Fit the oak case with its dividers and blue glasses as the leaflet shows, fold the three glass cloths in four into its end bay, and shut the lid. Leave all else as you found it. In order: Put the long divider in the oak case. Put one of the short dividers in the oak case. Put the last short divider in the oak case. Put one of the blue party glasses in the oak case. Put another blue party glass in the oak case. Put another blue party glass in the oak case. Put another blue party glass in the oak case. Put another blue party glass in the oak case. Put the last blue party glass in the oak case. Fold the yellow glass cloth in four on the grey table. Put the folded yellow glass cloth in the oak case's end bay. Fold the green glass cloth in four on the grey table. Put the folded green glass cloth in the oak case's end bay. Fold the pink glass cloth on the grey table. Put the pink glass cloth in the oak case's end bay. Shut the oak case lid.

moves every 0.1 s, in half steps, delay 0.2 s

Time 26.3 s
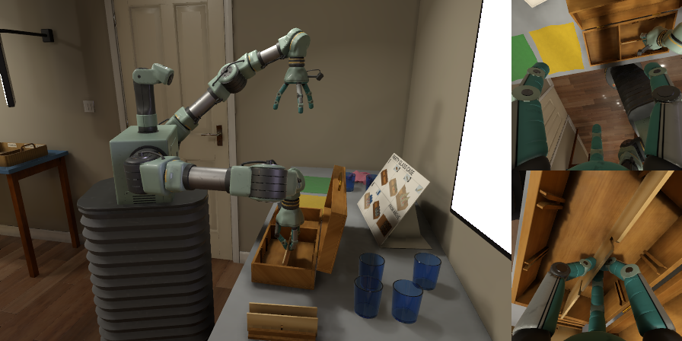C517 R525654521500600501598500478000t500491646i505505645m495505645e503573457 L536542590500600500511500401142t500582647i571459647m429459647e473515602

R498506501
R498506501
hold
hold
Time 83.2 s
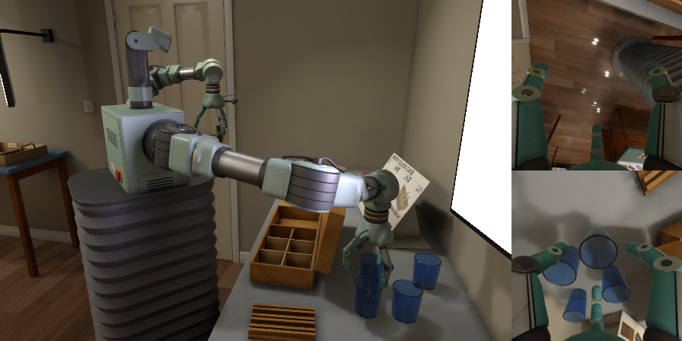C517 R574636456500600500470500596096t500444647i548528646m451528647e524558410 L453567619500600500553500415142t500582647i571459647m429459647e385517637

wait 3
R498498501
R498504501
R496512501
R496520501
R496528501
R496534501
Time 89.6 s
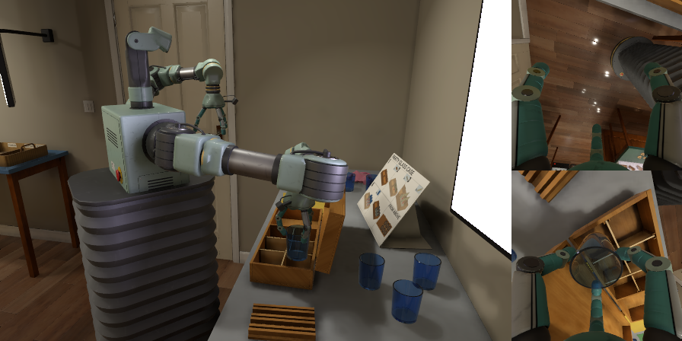C517 R529627495499600500471500596068t500457646i535520646m464521646e532559425 L453568619500600500553500415142t500582647i571459647m429459647e385517637

hold
hold
hold
R498500499
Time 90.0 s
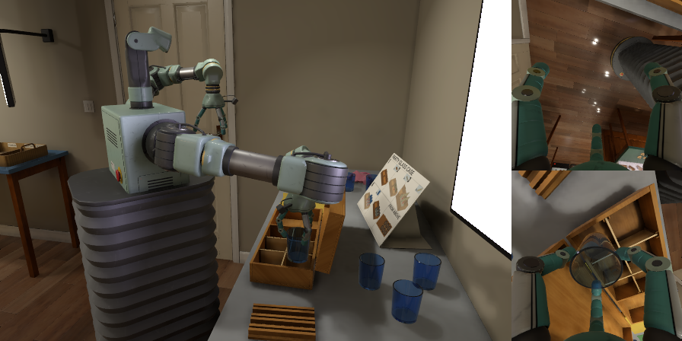C517 R530629496500600500471500596068t500457646i535520646m464521646e532561426 L453568619500600500553500415142t500582647i571459647m429459647e385517637

R498506499
R498516499i478488493
R498524499
R498530499
R498534499
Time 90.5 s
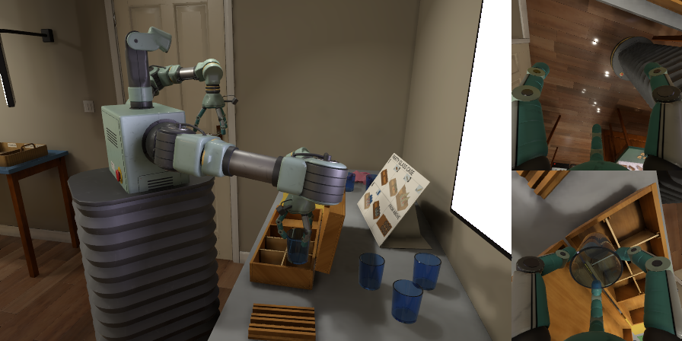C517 R530631496500600500471500596068t500457646i535520646m464521646e532561426 L453568619500600500553500415142t500582647i571459647m429459647e385517637

R498536499
R498538499
R498536499501500498500
R498532499
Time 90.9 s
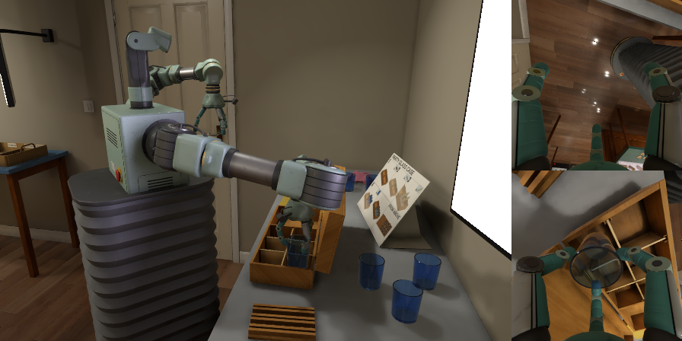C517 R530637496499600500471500596068t500457646i535520646m464520646e532564426 L453568619500600500553500415142t500582647i571459647m429459647e385517637

R498526499
R499520498
R499514498
R498510499
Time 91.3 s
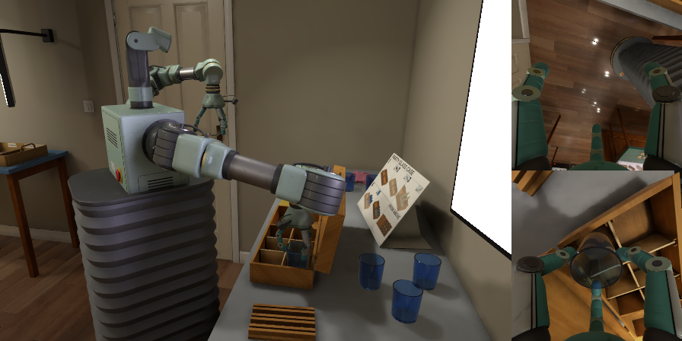C517 R530643496500600500471500596068t500457646i535520646m464520646e531568427 L453568619500600500553500415142t500582647i571459647m429459647e385517637

R498508499
R498508499
R498508499
R498508499
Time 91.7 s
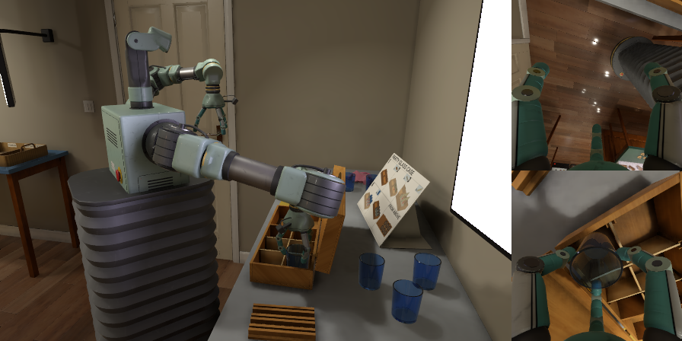C517 R530645496500600501471500596068t500457646i535520646m464520646e531569427 L453568619500600500553500415142t500582647i571459647m429459647e385517637

hold
R499502498
R499502498
hold
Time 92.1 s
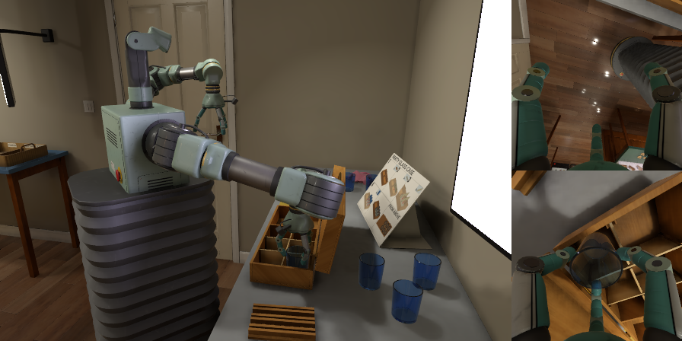C517 R530646496501600501471500596068t500457646i535520646m464520646e531570427 L453568619500600500553500415142t500582647i571459647m429459647e385517637

hold
Rt500509498i488493497m512493497
Rt500501500i499500500m500500501
Rt500499500i501501500m499501500
Rt500497500i502501500m498501500
Rt500496500i503502500m497502500
Rt500492500i508504500m493504500
Rt500492500i509505500m492505500
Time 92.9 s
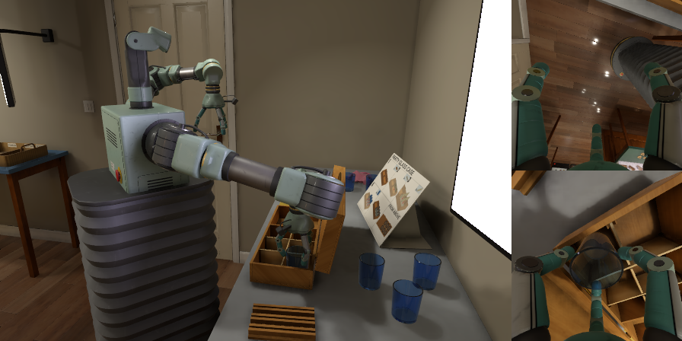C517 R530647496500600501471500596073t500455646i538522646m461522646e531570427 L453568619500600500553500415142t500582647i571459647m429459647e385517637

hold
hold
hold
Rt500500501i501500501
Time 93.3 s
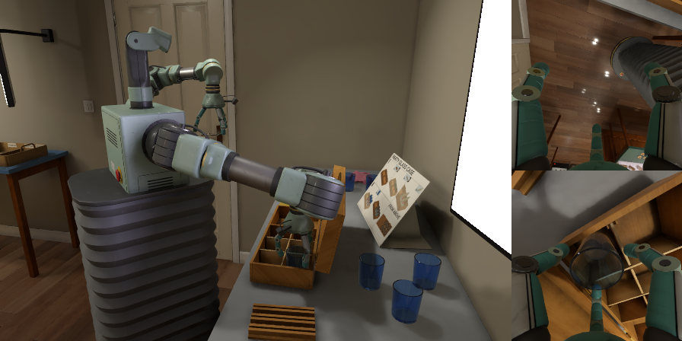C517 R530647496500600501471500596091t500446646i546527646m454527646e531570427 L453568619500600500553500415142t500582647i571459647m429459647e385517637

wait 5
R499494498
R499488498e504488507
R499474498
R497464497498500501500
R493454491
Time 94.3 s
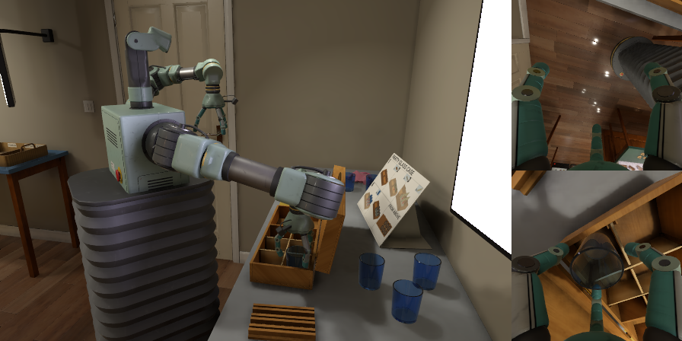C517 R530646496500600501471500596092t500446647i547527647m453527646e531570427 L453568619500600500553500415142t500582647i571459647m429459647e385517637

R490450480
R484454459
R476460436
R467470414
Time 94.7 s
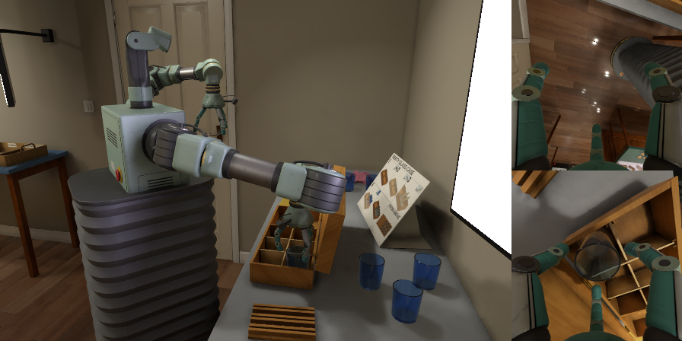C517 R529639494500600500471500596092t500446647i547527647m453527646e531565425 L453568619500600500553500415142t500582647i571459647m429459647e385517637

R465474398
R473480391
R485484390
R509488393
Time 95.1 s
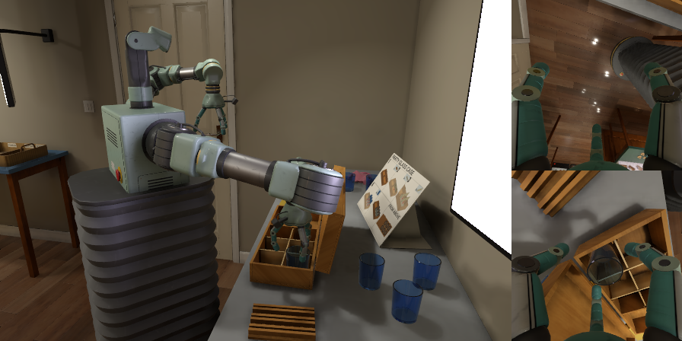C517 R525635483500600500471500596092t500446647i547527647m453527646e526562414 L453568619500600500553500415142t500582647i571459647m429459647e385517637

R534492399
R556496403
R571498407
R581498413500498500500
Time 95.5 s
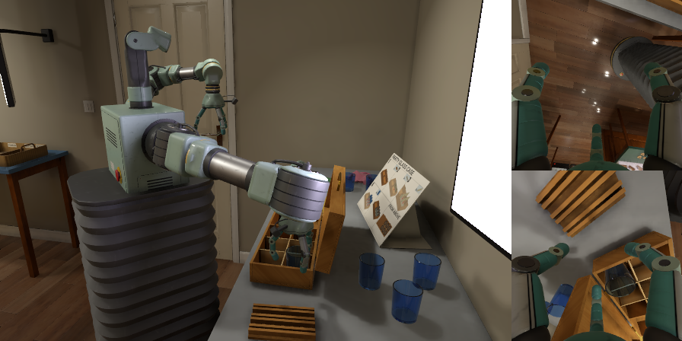C517 R525633467500600500471500596092t500446647i547527647m453527646e515558399 L453567619500600500553500415142t500582647i571459647m429459647e385517637

R589498425500496500500
R598498441500494500500
R607498459499490498500
R614500476499488498500
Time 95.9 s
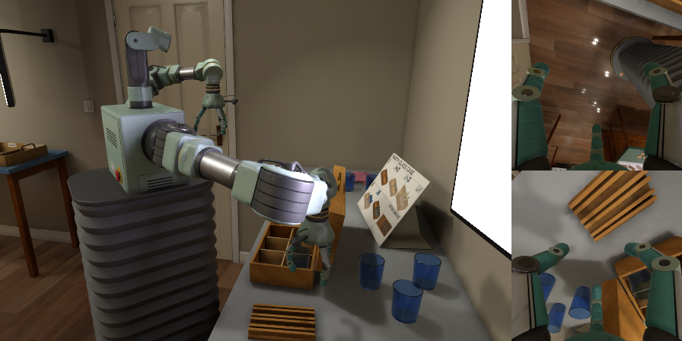C517 R537633453500600500470500595092t500446647i547527647m453527646e508555391 L453567619500600500553500415142t500582647i571459647m429459647e385517637

R618500485499486498500
R620500491500486500500e553508556
R621500493499486498500e555504561
R620502497499484498500
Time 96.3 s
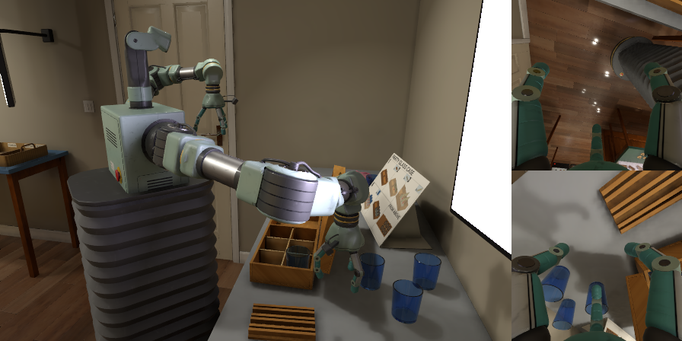C517 R555634447500600500464500593092t500446647i547527647m453527646e511556395 L453567619500600500553500415142t500582647i571459647m429459647e385517637

R619502502499484498500
R617504511499484498500
R616506519499484498500
R605512526499486498500
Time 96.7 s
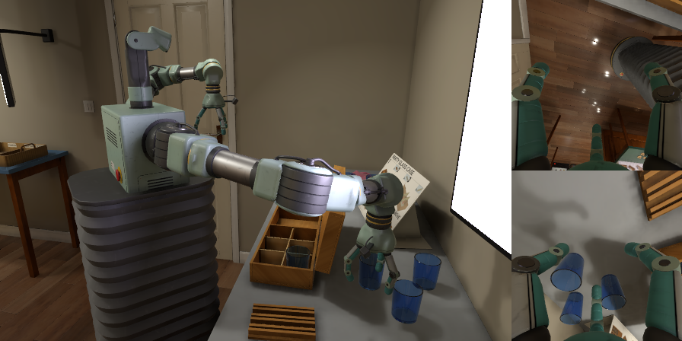C517 R574634446499600500457499590092t500446647i547527647m453527646e520557404 L453567619500600500553500415142t500582647i571459647m429459647e385517637

R591518528499488498500
R569526524499490498500
R547532518
R524538510
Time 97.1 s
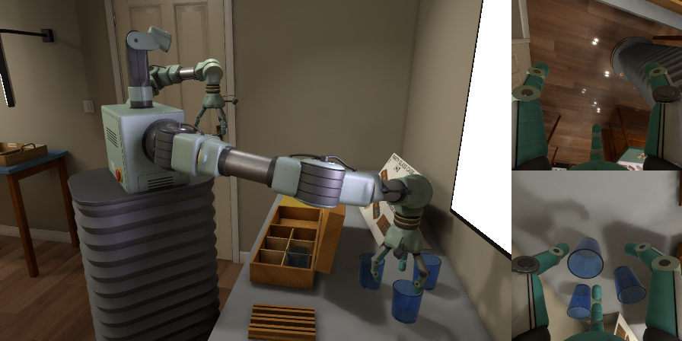C517 R592637449499600500450499586092t500446647i547527647m453527646e530560421 L453568619500600500553500415142t500582647i571459647m429459647e385517637

R509542504
R500540500
R498538499
R496528499
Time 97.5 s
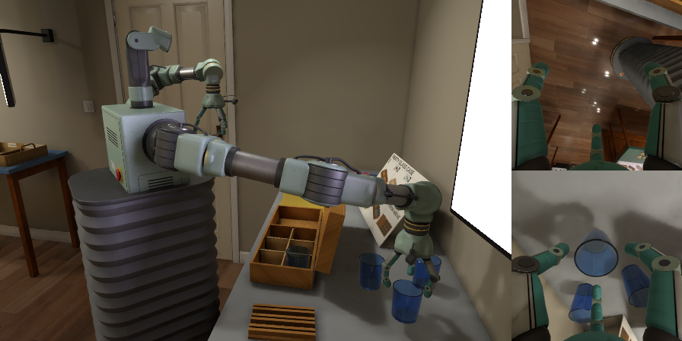C517 R598643452499600500447500585092t500446647i547527647m453527646e533565431 L453567619500600500553500415142t500582647i571459647m429459647e385517637

R496520501
hold
hold
hold
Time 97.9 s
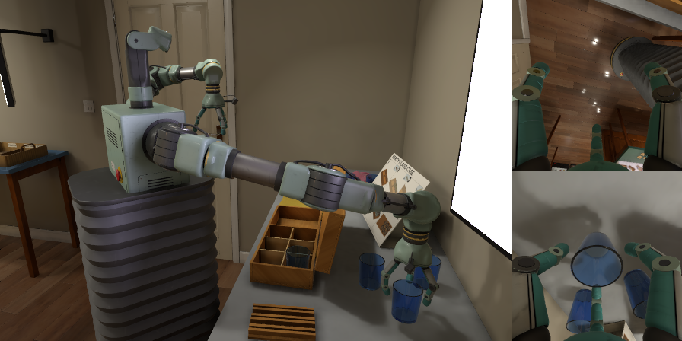C517 R598648452500600500447500585092t500446647i547527647m453527646e533568433 L453567619500600500553500415142t500582647i571459647m429459647e385517637

hold
hold
hold
R496496499
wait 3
Rt500508500i493496500m508496501
Rt500511500i490495500m511494501
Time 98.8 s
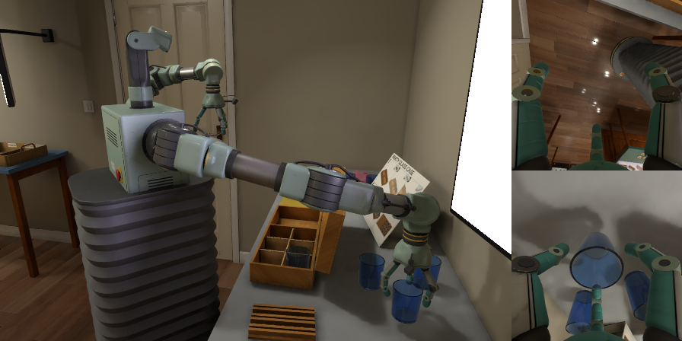C517 R598649452500600500447500585092t500446647i547527647m453527646e533568433 L453567619500600500553500415142t500582647i571459647m429459647e385517637

Rt500511499i490495499m511494500
Rt500512500i490494500m510494500
Rt500502499i497499499m503498499
Rt500509498i489494498m512493497
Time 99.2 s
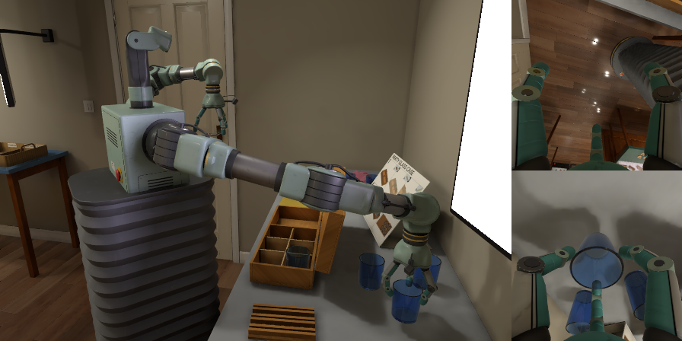C517 R598649451500600500447500585070t500457647i538522647m463522647e533568433 L453567619500600500553500415142t500582647i571459647m429459647e385517637

Rt500516496i480488494m521487493
Rt500521495i475486492m525485491
Rt500520495
R496494501
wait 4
R496492501
hold
hold
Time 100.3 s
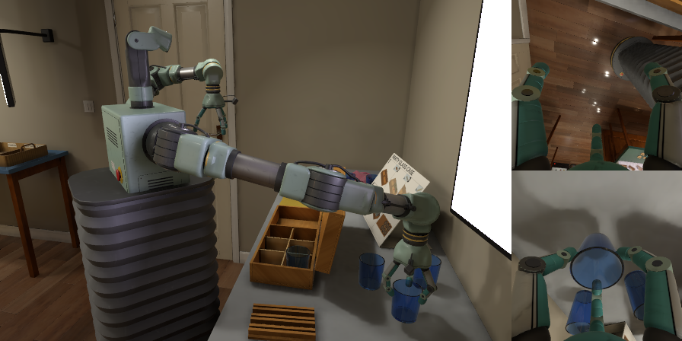C517 R598649452500600500447500585067t500458646i536521646m464521646e533568433 L453567619500600500553500415142t500582647i571459647m429459647e385517637

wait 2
R496492499
R496488499
R496478499
R494470500
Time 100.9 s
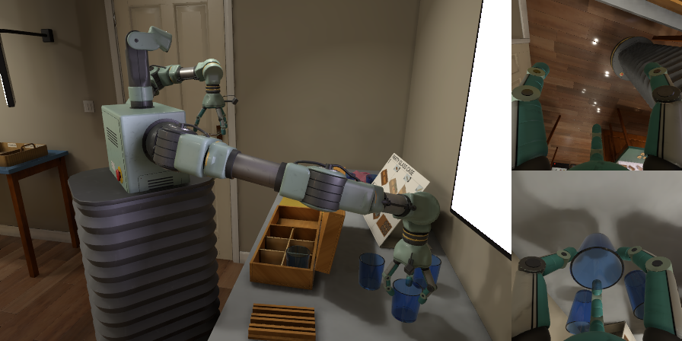C517 R598648452500600500447500585067t500458646i536521646m464521646e533568432 L453567619500600500553500415142t500582647i571459647m429459647e385517637

R487458499
R476448496
R459440493
R439432490500498500500
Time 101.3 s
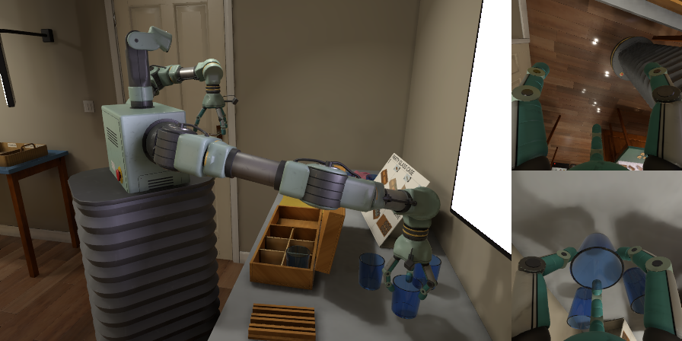C517 R598644452500600500447500585067t500458646i536521646m464521646e533566431 L453568619500600500553500415142t500582647i571459647m429459647e385517637

R421428487
R408424484
R398426485500500500500
R392432487
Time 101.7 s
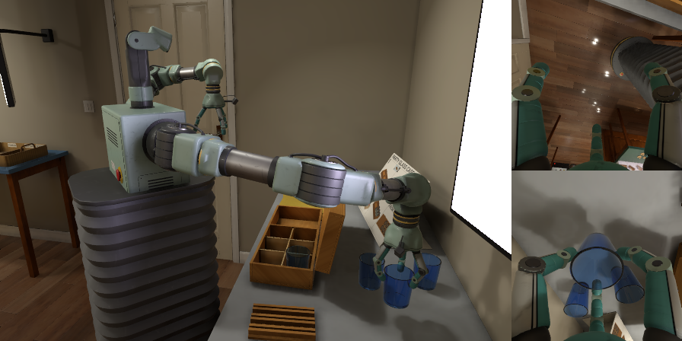C517 R587633450500600500447500584067t500458646i536521646m464521646e527558415 L453567619500600500553500415142t500582647i571459647m429459647e385517637

R388444492500502500500
R385456497501504502500
R380466501501504502500
R376474504501506502500
